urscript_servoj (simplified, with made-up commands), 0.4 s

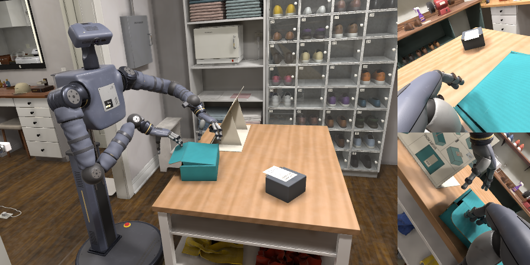R joints 16 10 -64 127 -14 -85 36, 374 70 926, 25 7 -97, 84 48 25, 96, tips 15 -12 123, 21 106 124, 4 107 125, -13 107 122, -28 104 102. L joints 50 57 -64 111 49 -42 51, 552 168 953, 7 -36 -93, -97 20 -15, 96, tips 14 12 123, 23 -106 124, 6 -106 125, -10 -40 66, -22 -39 60. Torso joints 749. Base. Camera 1027 -1155 1523, -35 87 -36, 94 34 -7
right: servoj([0.2849, 0.1806, -1.1197, 2.2143, -0.2525, -1.4831, 0.6250])
right: rq_move(0)
right: set_thumb([0.015, -0.012, 0.123])
right: set_index([0.021, 0.106, 0.124])
right: set_middle([0.004, 0.107, 0.125])
right: set_ring([-0.013, 0.107, 0.122])
right: set_little([-0.028, 0.104, 0.102])
left: servoj([0.8680, 1.0004, -1.1251, 1.9302, 0.8496, -0.7319, 0.8935])
left: rq_move(0)
left: set_thumb([0.014, 0.012, 0.123])
left: set_index([0.023, -0.106, 0.124])
left: set_middle([0.006, -0.106, 0.125])
left: set_ring([-0.010, -0.040, 0.066])
left: set_little([-0.022, -0.039, 0.060])
set_torso([0.749])
set_base([0.000, 0.000, 0.0000])

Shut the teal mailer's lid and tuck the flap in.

right: servoj([0.2860, 0.1803, -1.1178, 2.2112, -0.2484, -1.4813, 0.6245])
right: set_thumb([0.015, -0.013, 0.122])
right: set_middle([0.004, 0.106, 0.124])
right: set_little([-0.028, 0.105, 0.103])
left: servoj([1.0265, 0.9252, -1.2427, 1.7572, 1.1276, -0.6747, 0.2949])
left: set_little([-0.021, -0.039, 0.060])
set_base([0.000, 0.000, -0.0006])
